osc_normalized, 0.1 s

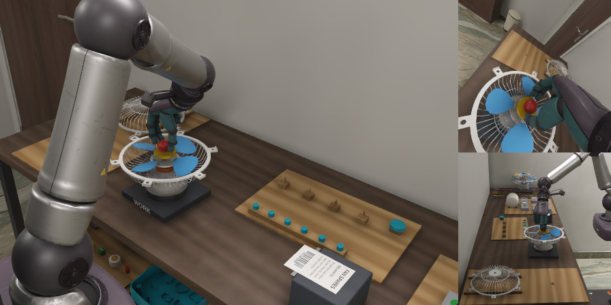R 491 214 159, 0 -1 -100, 18 98 -1, 39, tips 15 20 124, 24 74 125, 6 74 125, -10 40 66, -22 39 60. Base. Camera -205 -542 751, 67 53 -52, 64 -77 3

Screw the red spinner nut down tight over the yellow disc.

[0.000, 0.000, 0.000, 0.004, -0.005, 0.313, 0.20, 0.000, 0.000, 0.000, 0.000, 0.000, 0.000, 0.000, 0.000, 0.000, 0.000, 0.000, 0.000, 0.000, 0.000, 0.000, 0.000, 0.000, 0.000]
